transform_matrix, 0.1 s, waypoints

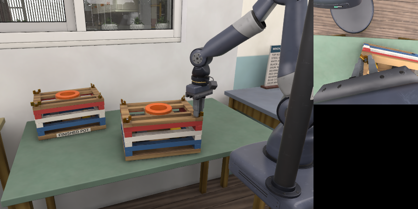R 335 201 183, 0 0 -100, -34 94 0, 16. Base. Camera -453 674 549, 88 -33 -34, -35 -94 0
matrix: -0.941 -0.338 -0.004 0.335 -0.338 0.941 -0.003 0.201 0.004 -0.001 -1.000 0.183; gripper: 0.016
base: 0.000 0.000 0.000

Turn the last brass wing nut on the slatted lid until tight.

matrix: -0.995 -0.104 0.001 0.334 -0.104 0.995 0.004 0.201 -0.001 0.004 -1.000 0.183; gripper: 0.013
base: 0.000 -0.001 0.000
